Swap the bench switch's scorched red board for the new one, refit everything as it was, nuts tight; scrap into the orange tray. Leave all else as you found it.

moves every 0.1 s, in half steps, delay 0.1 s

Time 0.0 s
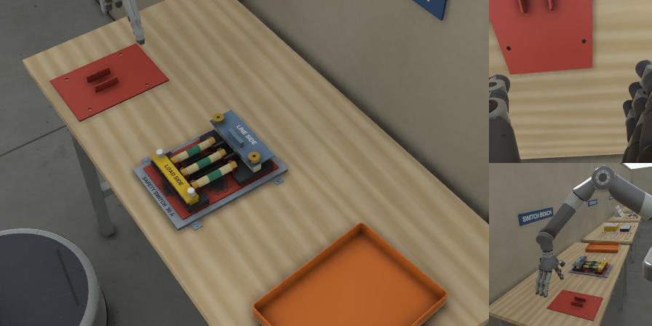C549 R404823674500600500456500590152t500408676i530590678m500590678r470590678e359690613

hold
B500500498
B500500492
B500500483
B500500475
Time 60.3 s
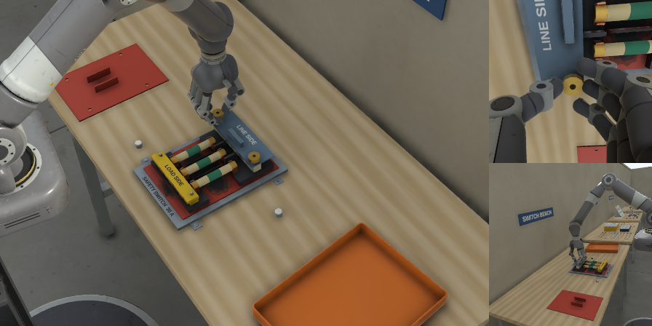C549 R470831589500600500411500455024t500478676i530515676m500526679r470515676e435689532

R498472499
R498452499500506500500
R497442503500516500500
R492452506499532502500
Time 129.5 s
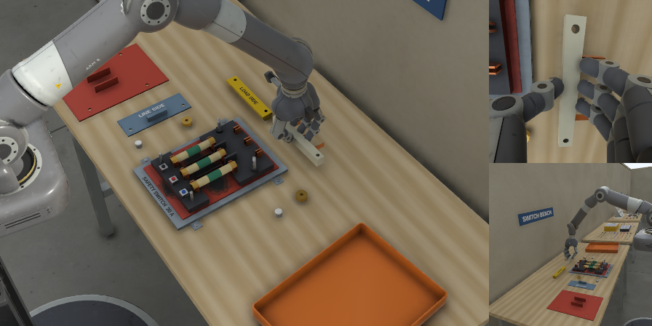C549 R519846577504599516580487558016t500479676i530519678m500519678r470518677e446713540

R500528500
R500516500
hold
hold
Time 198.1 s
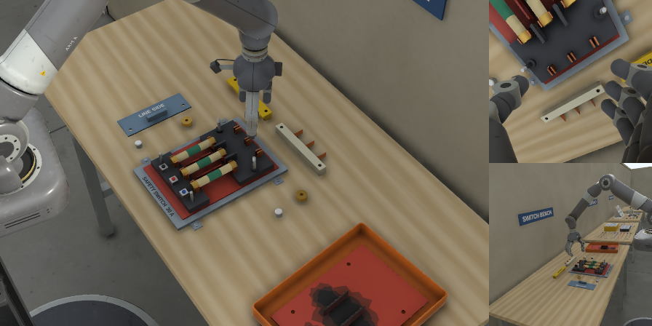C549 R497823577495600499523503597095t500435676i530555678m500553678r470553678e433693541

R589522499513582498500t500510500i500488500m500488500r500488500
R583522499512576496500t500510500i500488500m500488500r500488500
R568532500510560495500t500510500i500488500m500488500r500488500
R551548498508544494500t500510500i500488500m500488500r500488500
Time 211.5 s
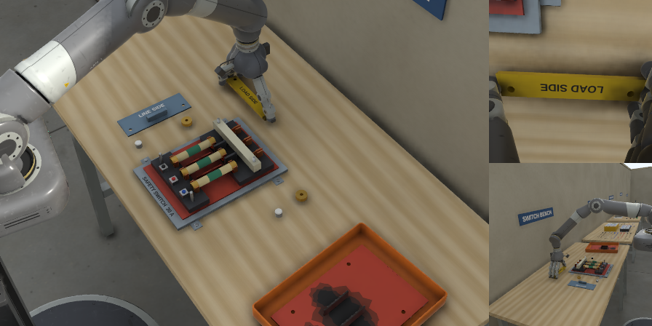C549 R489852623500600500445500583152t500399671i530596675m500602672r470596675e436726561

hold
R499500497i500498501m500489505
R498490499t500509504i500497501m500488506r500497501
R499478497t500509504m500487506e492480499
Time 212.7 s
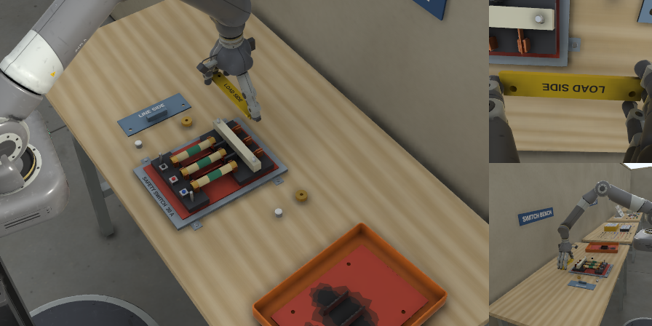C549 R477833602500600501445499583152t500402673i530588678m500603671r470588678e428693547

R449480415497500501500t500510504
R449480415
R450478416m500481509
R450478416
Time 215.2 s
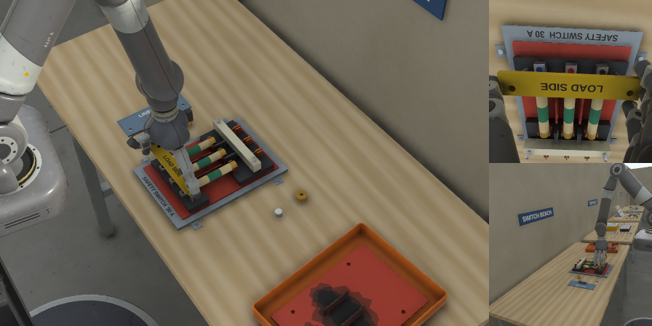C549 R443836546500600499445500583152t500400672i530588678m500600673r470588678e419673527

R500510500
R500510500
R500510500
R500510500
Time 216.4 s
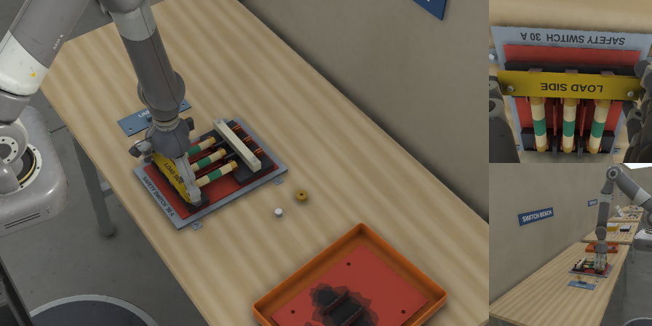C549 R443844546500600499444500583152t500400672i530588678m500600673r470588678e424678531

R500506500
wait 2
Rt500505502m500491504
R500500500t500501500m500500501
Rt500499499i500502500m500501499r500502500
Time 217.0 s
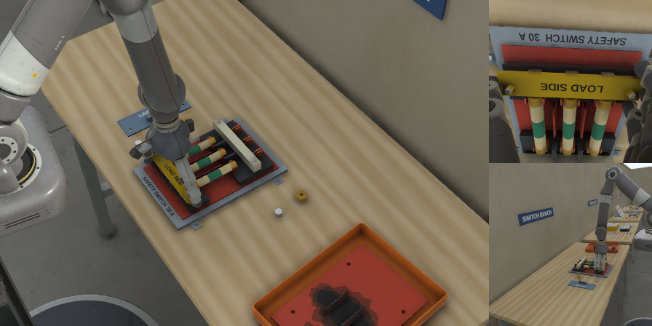C549 R443844546500600500444500583152t500400672i530588678m500601673r470588678e425679531

R500498500t500497498i500503499m500502498r500503499
Rt500496498i500505499m500503498r500505499
Rt500493496i500511494m500506495r500511494
Rt500491493i500516490m500510492r500516490
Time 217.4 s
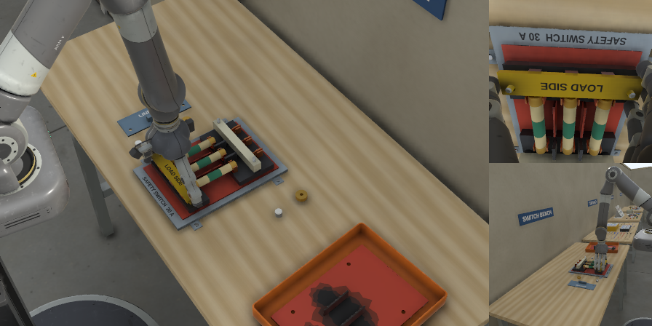C549 R443844546500600500444500583152t500396670i530593677m500604671r470593677e424679531

Rt500494494m500505495
Rt500496497m500501499
Rt500498499i500504497m500498501r500504497
R500498500
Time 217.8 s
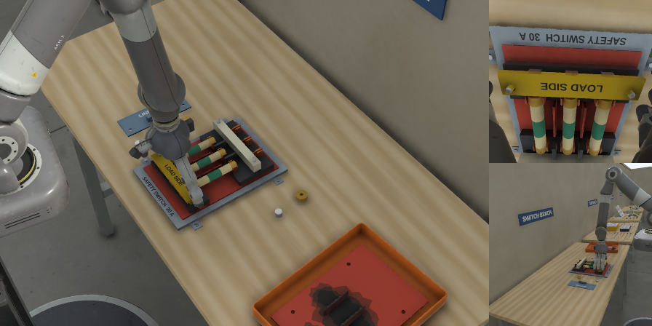C549 R443844546500600499444500583152t500390665i530607668m500610666r470607668e424679531

R500488500t500501500
R500472500
R497448503m500499500
R497428509t500506505i500495504m500495504r500495504e447450469
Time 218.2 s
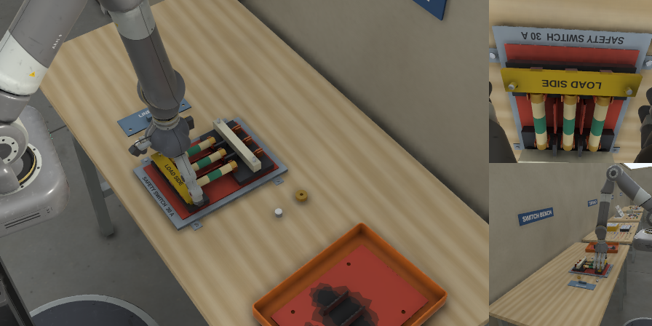C549 R443839546500600499445501583152t500391665i530608667m500608667r470608667e420674527

R490430528t500512509i500487509m500487509r500487509e443458483
R484446554t500513509r500487509e449472500
R479470580t500518508i500487508m500487508r500486508e464492524
R474488597t500518504i500487504m500487504r500486504e477506543
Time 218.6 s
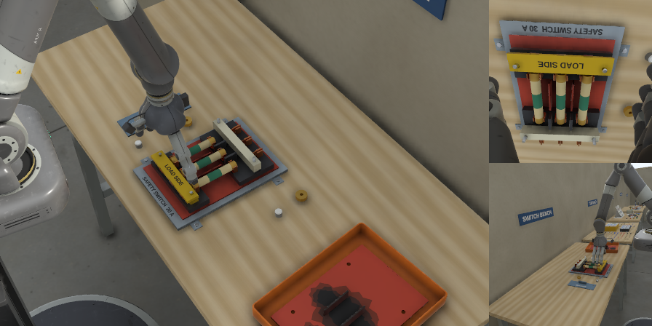C549 R440825558500600500445501583152t500403674i530596675m500596675r470595676e409667527

R472500602t500512502i500487502m500487502r500486502e482514553
R472502602t500500501i500489501m500489501r500488501e484518554
R470502602502500501500t500490498i500488500m500487500r500488500e485518552
R472502602t500492499i500488500m500487500r500489500
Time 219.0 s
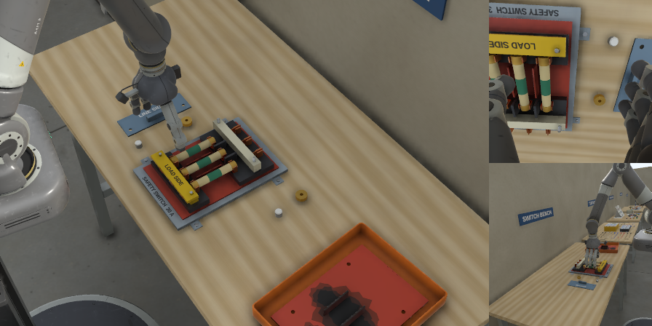C549 R434825578500600499445501583147t500412676i530582678m500582678r470580678e405671539

R472502602t500505500i500488500m500488500r500489500
R472504600t500514501i500488500m500488500r500489500
R474518590i500488500m500487500r500489500
R479536575t500512500i500488500m500488500r500489500
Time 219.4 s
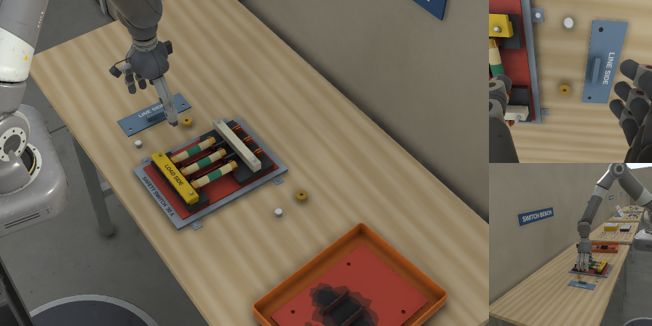C549 R427827602500600499445501583123t500417676i530564678m500564678r470564678e402677551

R487556551t500512500i500488500m500488500r500489500
R493566527t500512500i500488500m500488500r500489500
R497554509503502499500t500513499i500488500m500488500r500488500
R500534500t500513499i500488500m500488500r500488500
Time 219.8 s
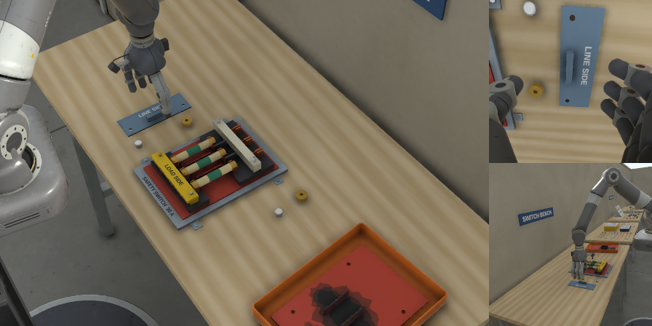C549 R425839610500600499445501584096t500430676i530550678m500549678r470551678e403687561

R501516496t500513500i500488500m500488500r500488500
R501504498t500513500i500488500m500488500r500488500
Rt500513500i500488500m500488500r500488500
Rt500511500i500488500m500488500r500488500
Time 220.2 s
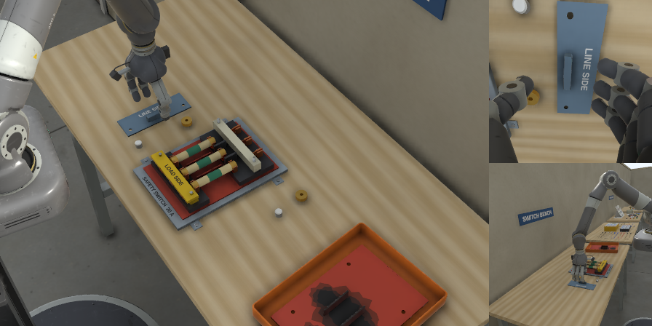C549 R425842610500600500445500584067t500445676i530536678m500536678r470537678e404688562

Rt500512500i500488500m500488500r500487500
Rt500512500i500495500m500495500r500494500
Rt500512500i500495500m500495500r500494500
Rt500512500i500497500
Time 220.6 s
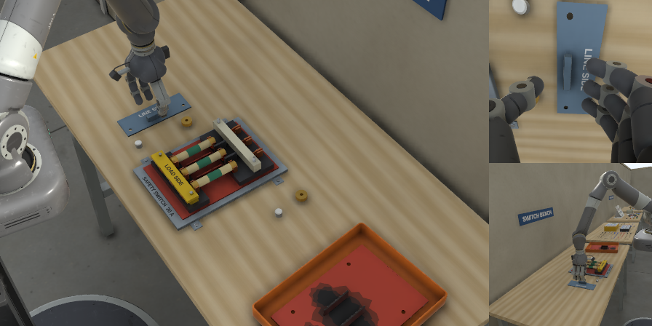C549 R425841610500600500445500584047t500456676i530527678m500526678r470527678e404688562

Rt500512500
Rt500512500
Rt500502500i500498500m500499500r500498500
Rt500503498i500497499m500497499r500497499
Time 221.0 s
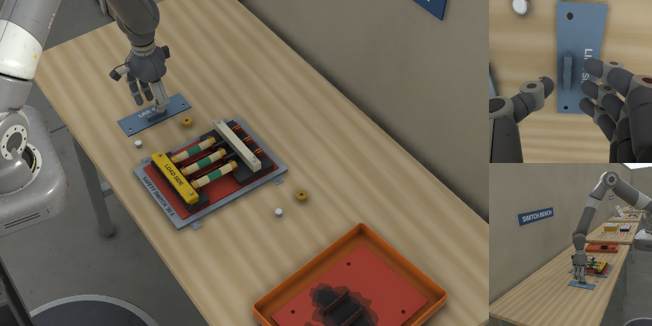C549 R425841610500600500445500584031t500469676i530523678m500523678r470523678e404688562

R500502500t500505500i500499500m500500501r500499500
R500510500t500507498i500498499m500498499r500498499
R501520498t500512497i500495498m500495498r500495498
R501530498t500501500i500501500m500501500r500501500
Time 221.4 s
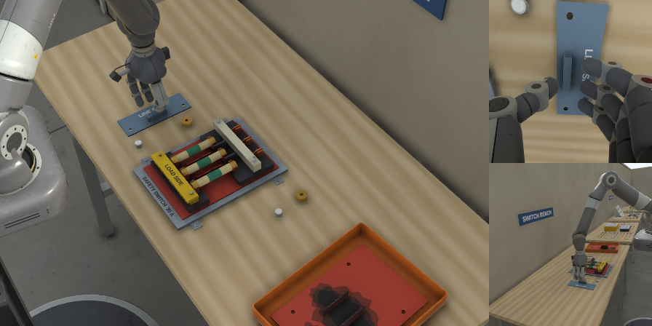C549 R425844610500600500445500584023t500475674i530521677m500521677r470521677e405690563

R502536501t500501500i500500501m500499500r500499500
R502532501t500497502i500504501m500504501r500504501
R500522500t500500502i500499501m500498501r500498501
R500512500t500502501i500496500m500497500r500496500
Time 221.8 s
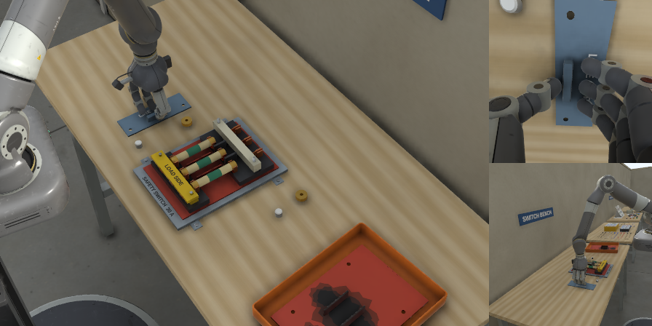C549 R425851610500600500445500584023t500475676i530522678m500521678r470521678e406695566

Rt500504500m500496500r500496500
R500502500t500505500i500495500m500495500r500495500
Rt500505500i500495500m500496500r500496500
Rt500504500m500496500r500496500
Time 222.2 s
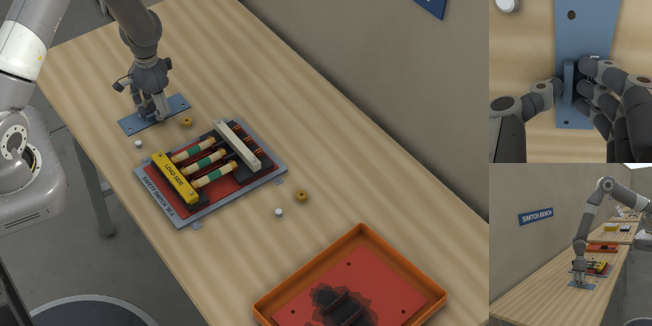C549 R425851610500600500445500584014t500480676i530517678m500517678r470516678e406695566

Rt500499500i500495500m500495500r500495500
Ri500495500r500495500
Ri500499500m500495500r500495500
Ri500501500m500495500r500495500
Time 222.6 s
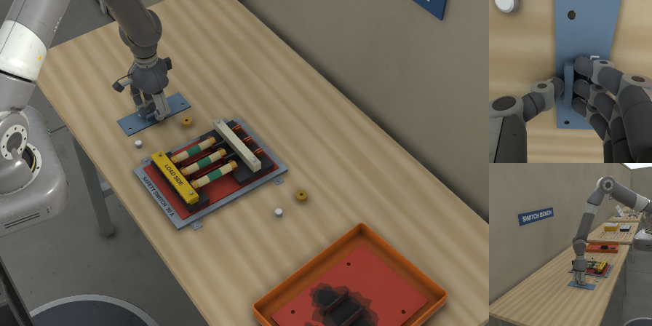C549 R425851610500600500445500584010t500478676i530512678m500512678r470511678e406695566

Rm500495500r500500499
Rt500504498i500498499m500499499r500499499
Rt500512496i500493498m500497498r500496498
Rt500519493i500490497m500493496r500492497
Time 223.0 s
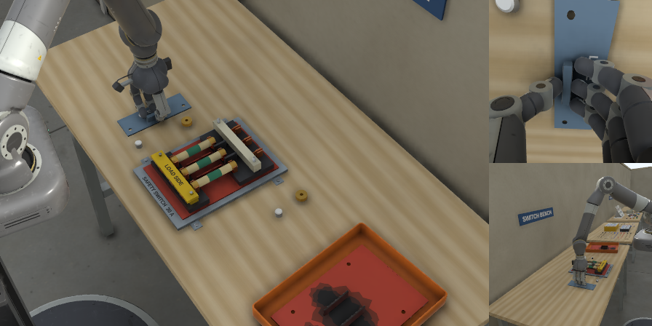C549 R425851610500600500445500584009t500479675i530512678m500511678r470510678e406695566

Rt500519493i500490497m500491496r500491497
Rm500490496r500490496
R500490500i500491496
R501478498
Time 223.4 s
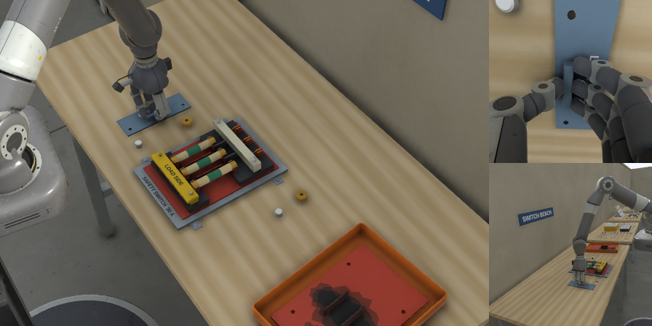C549 R425851610500600500445500584007t500481675i530511678m500511678r470510678e406695566

R503456497500504500500
R509436492500508500500
R525432483500518500500
R541440472499532502500
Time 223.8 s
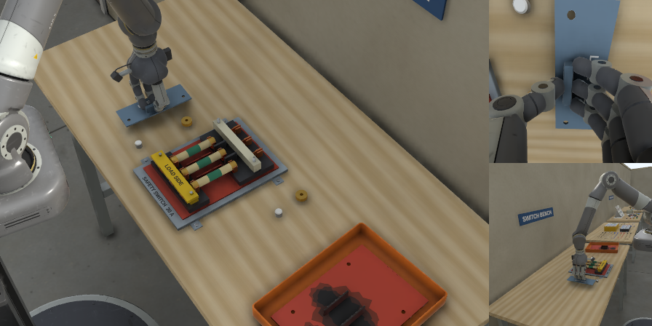C549 R428839608501600500452500588007t500481675i530511678m500511678r470510678e405686559

R560454461499546502500
R572466450500556500500e507480473
R577472446500560500500
R579472447498562499500
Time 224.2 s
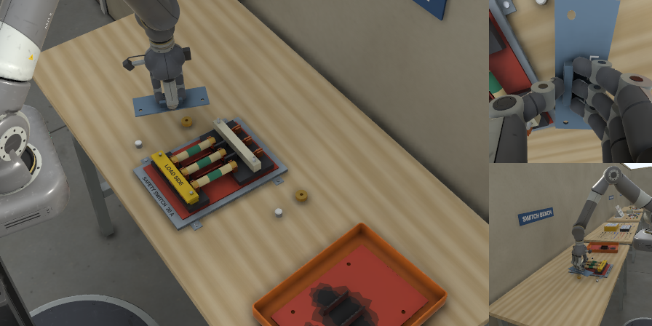C549 R445829596500600500497500600007t500481675i530511678m500511678r470510678e407681552

R582470445498562499500
R580472445500562500500
R580472445500562500500
R579470447500562500500
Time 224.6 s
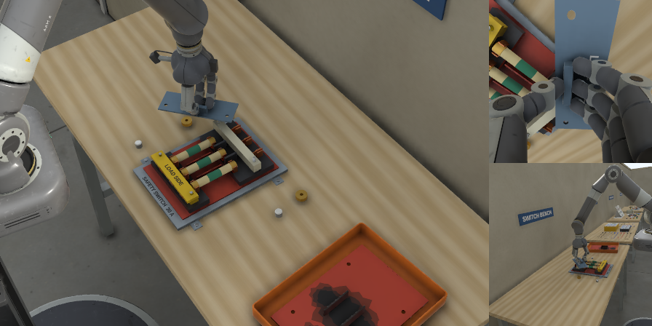C549 R463823584500600500544500590007t500481675i530511678m500511678r470510678e410679547

R576472450500560500500
R572476450498556499500
R563490458498548499500
R550510466500538500500
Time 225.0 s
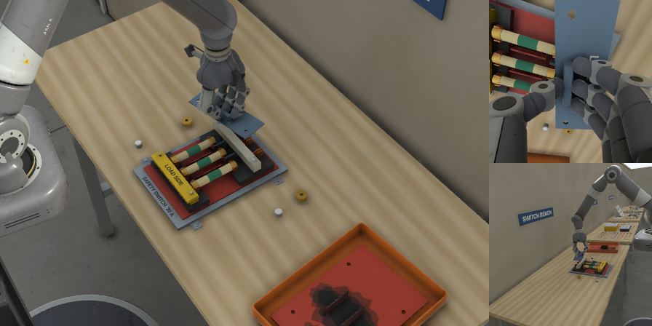C549 R478819575500600500576501565007t500481675i530511678m500511678r470510678e414680545

R533534477501526498500
R520550486499514497500
R508548494498506499500
R503532499
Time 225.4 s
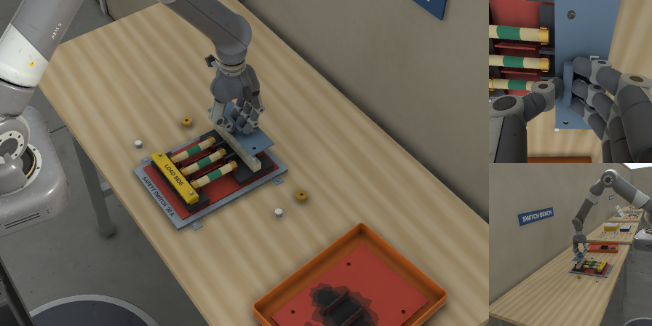C549 R481828572500600499582501557007t500481675i530511678m500511678r470510678e420686547

R500514500
hold
hold
hold
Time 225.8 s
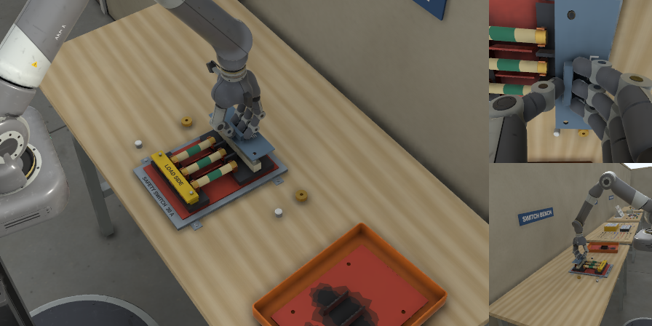C549 R481830572500600499582501557007t500481675i530511678m500511678r470510678e421687548

R498500499503502499500
R498504499e494500504
R499506497501502498500e496502507
R498508499
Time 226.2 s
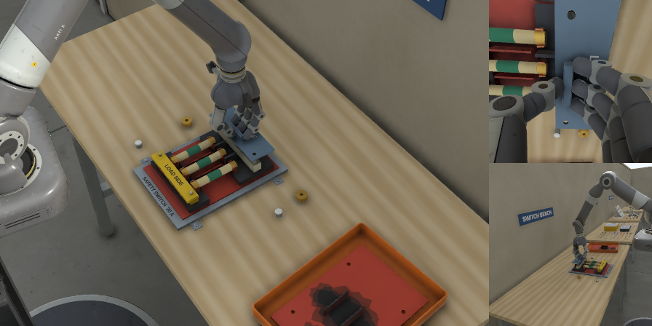C549 R481831572501600500583499556007t500481675i530511678m500511678r470510678e420687548

R500508500
R500508500
R500508500
R500508500
